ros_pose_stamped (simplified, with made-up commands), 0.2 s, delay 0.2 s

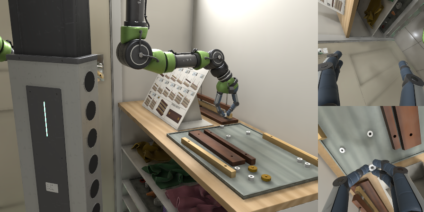R 327 -509 96, 0 -1 -100, -37 93 -1, 5, tips 0 -12 145, 12 12 147, -12 8 146. L 236 194 66, 76 -13 -64, -63 11 -77, 126, tips 0 75 145, 12 -74 147, -12 -74 147. Base. Camera -929 -583 475, 92 27 -28, 29 -96 2
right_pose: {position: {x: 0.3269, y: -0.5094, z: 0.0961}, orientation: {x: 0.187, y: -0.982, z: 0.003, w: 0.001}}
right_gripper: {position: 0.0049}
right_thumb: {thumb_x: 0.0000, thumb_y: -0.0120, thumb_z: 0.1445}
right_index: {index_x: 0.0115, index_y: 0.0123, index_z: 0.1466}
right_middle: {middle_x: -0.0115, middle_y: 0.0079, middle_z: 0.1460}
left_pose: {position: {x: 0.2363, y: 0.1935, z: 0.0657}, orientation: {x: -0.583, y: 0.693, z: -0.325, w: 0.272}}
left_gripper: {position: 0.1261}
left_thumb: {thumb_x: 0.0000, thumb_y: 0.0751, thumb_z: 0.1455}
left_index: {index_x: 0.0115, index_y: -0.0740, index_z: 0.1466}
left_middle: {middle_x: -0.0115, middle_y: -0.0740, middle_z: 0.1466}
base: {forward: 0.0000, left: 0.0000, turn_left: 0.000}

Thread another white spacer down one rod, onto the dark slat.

right_pose: {position: {x: 0.3973, y: -0.5030, z: 0.1815}, orientation: {x: 0.216, y: -0.976, z: -0.001, w: -0.001}}
right_gripper: {position: 0.0000}
right_thumb: {thumb_x: 0.0000, thumb_y: -0.0049, thumb_z: 0.1425}
right_index: {index_x: 0.0115, index_y: 0.0033, index_z: 0.1436}
right_middle: {middle_x: -0.0115, middle_y: 0.0042, middle_z: 0.1444}
left_pose: {position: {x: 0.2366, y: 0.1933, z: 0.0657}, orientation: {x: -0.583, y: 0.693, z: -0.324, w: 0.272}}
left_thumb: {thumb_x: 0.0000, thumb_y: 0.0752, thumb_z: 0.1454}
left_index: {index_x: 0.0115, index_y: -0.0741, index_z: 0.1465}
left_middle: {middle_x: -0.0115, middle_y: -0.0741, middle_z: 0.1465}
